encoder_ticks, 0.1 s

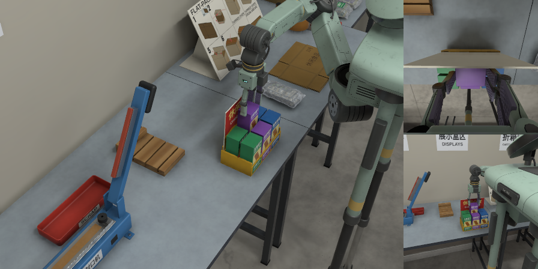R joints 51 113 -62 130 -55 94 87, 506 124 992, 0 0 -100, -1 -100 0, 59. Torso joints 617. Base. Camera -64 1349 2098, 38 -63 -68, -85 -53 1
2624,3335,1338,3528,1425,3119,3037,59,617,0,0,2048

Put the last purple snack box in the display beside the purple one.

2625,3325,1313,3549,1402,3098,3041,57,617,0,0,2048
